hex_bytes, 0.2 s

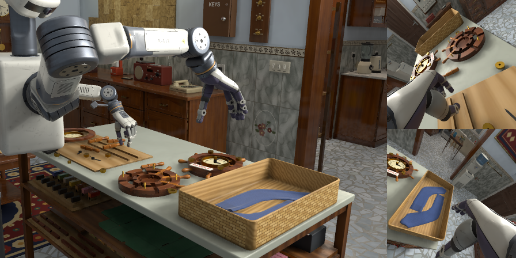R 74 245 1097, 0 100 0, 84 0 55, 96, tips 15 -12 123, 21 106 124, 4 106 125, -13 107 122, -28 104 102. L -277 517 1731, 2 100 0, -80 2 61, 16, tips 15 -25 124, 15 -69 125, 6 -43 74, -10 -41 66, -22 -39 60. Base. Camera 599, 1 25 97, 100 -3 0

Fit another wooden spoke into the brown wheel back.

800800800800800800000800800800800800800800800800800800800800800800772AAE7F77E880F8A0D64800800800800800800800800800800800800800800800800800800
